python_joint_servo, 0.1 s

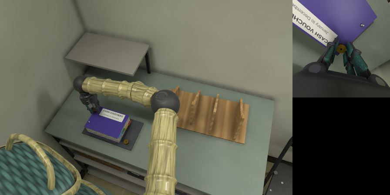R joints 91 -12 77 78 -87 -77 -116, 621 389 105, 1 1 -100, -42 91 0, 24. Torso joints 711. Base. Camera 91 -293 1213, 51 31 -80, 39 -92 -11
arm.servo_j([1.591, -0.206, 1.341, 1.354, -1.512, -1.340, -2.022])
arm.gripper.move(0.024)
torso.move(0.711)
base.move(0.000, 0.000, 0.000)

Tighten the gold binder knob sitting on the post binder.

arm.servo_j([1.586, -0.204, 1.346, 1.354, -1.518, -1.346, -2.020])
arm.gripper.move(0.019)
